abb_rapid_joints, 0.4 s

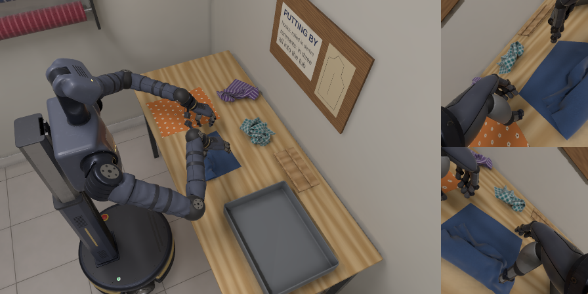R joints 56 24 -73 103 26 -82 65, 544 -24 92, 0 0 -100, 99 12 0, 96, tips 15 -12 123, 21 106 124, 4 106 126, -13 107 122, -28 105 102. L joints 47 43 -59 103 38 -65 39, 569 170 77, 0 0 -100, -96 26 0, 35, tips 15 -22 125, 21 -72 126, 4 -72 125, -12 -72 122, -28 -74 109. Torso joints 701. Base. Camera 181 -938 1414, 24 56 -79, 92 -38 1
T_ROB_R: MoveAbsJ [55.9,23.6,-72.7,102.7,26.4,-82.3,65.3], vmax, fine, tool0;
T_ROB_R: g_MoveTo 96.0;
T_ROB_R: Set_thumb [15.2,-12.3,122.9];
T_ROB_R: Set_index [21.4,105.9,124.1];
T_ROB_R: Set_middle [3.9,105.7,125.7];
T_ROB_R: Set_ring [-12.8,107.1,121.7];
T_ROB_R: Set_little [-27.8,104.7,102.0];
T_ROB_L: MoveAbsJ [46.8,43.1,-59.1,103.1,38.0,-65.1,38.9], vmax, fine, tool0;
T_ROB_L: g_MoveTo 34.7;
T_ROB_L: Set_thumb [15.2,-22.1,124.6];
T_ROB_L: Set_index [20.7,-71.7,125.5];
T_ROB_L: Set_middle [4.2,-71.9,125.3];
T_ROB_L: Set_ring [-12.0,-72.3,121.7];
T_ROB_L: Set_little [-27.6,-74.4,109.2];
Set_torso [700.5];
Set_base [0.0,0.0,0.0];

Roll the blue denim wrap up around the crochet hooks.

T_ROB_R: MoveAbsJ [54.6,22.2,-73.5,104.8,24.0,-85.1,68.1], vmax, fine, tool0;
T_ROB_R: Set_thumb [15.2,-12.4,122.9];
T_ROB_R: Set_index [21.5,106.0,124.4];
T_ROB_R: Set_middle [3.9,105.9,125.6];
T_ROB_R: Set_little [-27.8,104.9,101.9];
T_ROB_L: MoveAbsJ [48.5,39.5,-60.6,97.3,41.4,-61.3,31.1], vmax, fine, tool0;
T_ROB_L: g_MoveTo 34.4;
T_ROB_L: Set_index [20.7,-71.8,125.5];
T_ROB_L: Set_middle [4.2,-71.5,125.3];
T_ROB_L: Set_ring [-12.1,-72.2,121.7];
T_ROB_L: Set_little [-27.5,-74.3,109.2];
